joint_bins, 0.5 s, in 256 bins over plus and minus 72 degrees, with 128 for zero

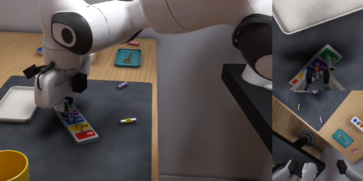R joints 49 -28 -35 138 -6 59 -192, 490 -250 306, 5 20 -98, 52 -84 -15, 80. L joints 2 62 42 68 -41 64 21, 726 0 47, 0 0 -100, -42 -91 0, 22. Camera 627 771 485, -8 -88 -46, -100 8 4

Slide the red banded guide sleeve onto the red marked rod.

128 128 128 128 128 128 128 255 129 130 127 128 128 126 128 69
